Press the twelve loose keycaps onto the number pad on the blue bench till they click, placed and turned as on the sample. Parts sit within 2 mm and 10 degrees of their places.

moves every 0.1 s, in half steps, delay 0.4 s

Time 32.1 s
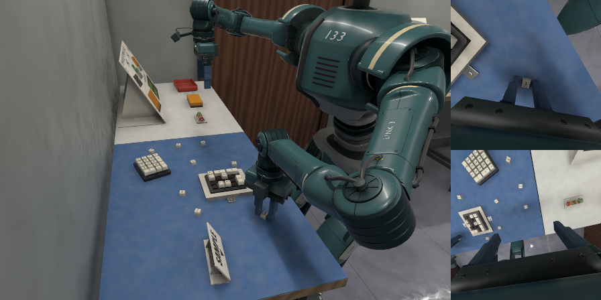C530 R484574493500600501476500597110e513537560 L529634397500600500577500436025e550565326

L500502500500496500494
L500492500500474500500
L499480501500448500500e500498500
L494466508500424500500
L487460515499406499500
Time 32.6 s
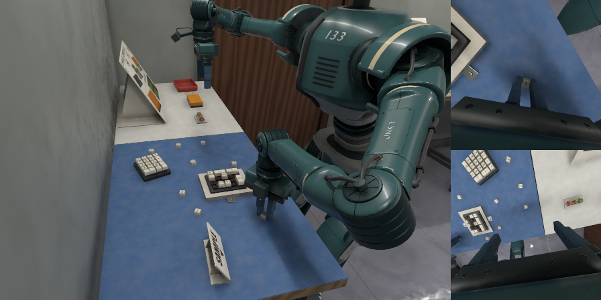C530 R484574493500600501476500597110e513537560 L529634397500600500577500436017e550565326

L481466526499398499500
L473474536500396500500
L469480543500396500500
L467486547500396500500
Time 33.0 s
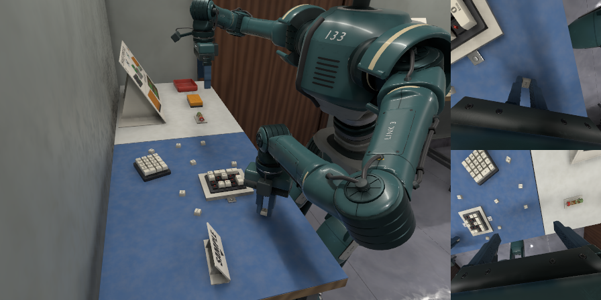C530 R484574493500600501476500597110e513538560 L528630398500600500594500466017e550565326

L466492548500396500500
L466496548500396500500
L464498550499398499500
L466500548499400499500e468520554
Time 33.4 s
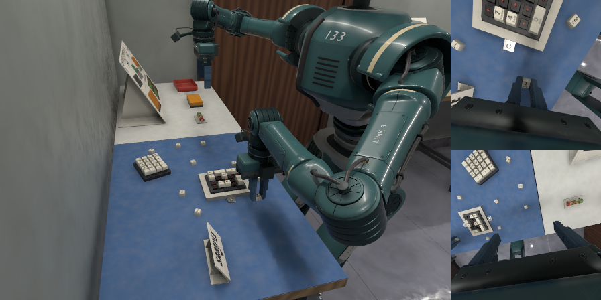C530 R484574493500600501476499597110e513537560 L523624405500600500591500542017e545571333

L469500543499410501500e469504543
L475500534499424501500e473494533
L482498525500446500500e478488520
L490500515500468500500e485490511
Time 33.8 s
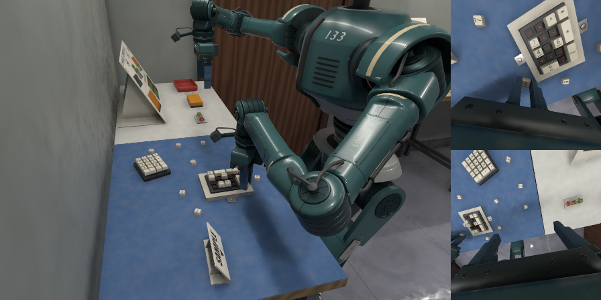C530 R484574493500600501476499597110e513537560 L515623415501600500536500593017e539578345

L496500507501486501500
hold
L500500500500500500500
hold
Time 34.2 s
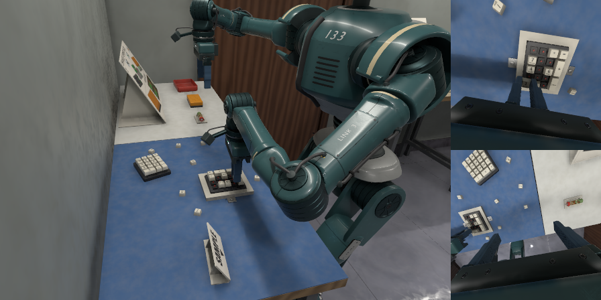C530 R484574493500600501476500597110e513537560 L510623423500600500481500598017e533578352

hold
hold
hold
L497510500
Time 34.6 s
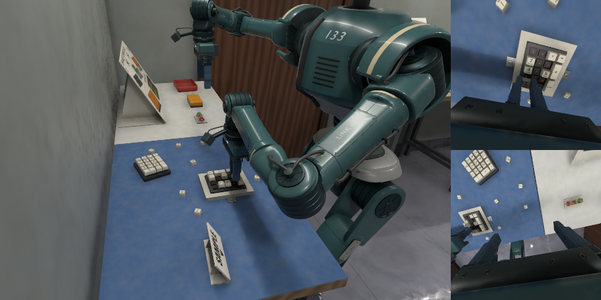C530 R484574493500600501476500597110e513537560 L509623424500600500474500597017e532577353

L497520500500502500500
L499524501
L500520500
L501512501
L500504500500500500510
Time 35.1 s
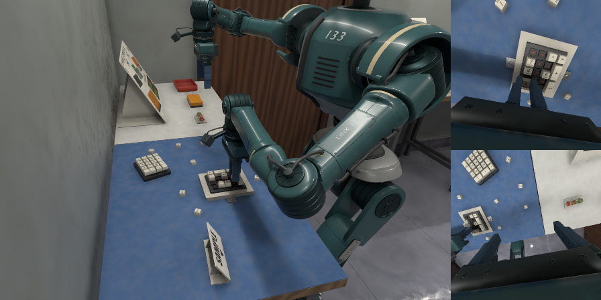C530 R484574493500600501476500597110e513537560 L509624424500600500475500597017e532578353

L500502500500500500504
hold
hold
L500498500
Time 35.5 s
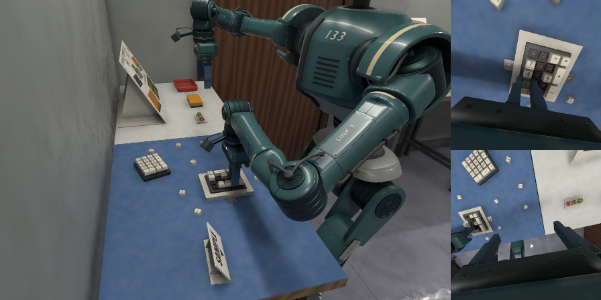C530 R484574493500600501476500597110e513537560 L509627424500600500475500597017e533579353

L500488500
L500480500
L500484500
L500494500500500500479
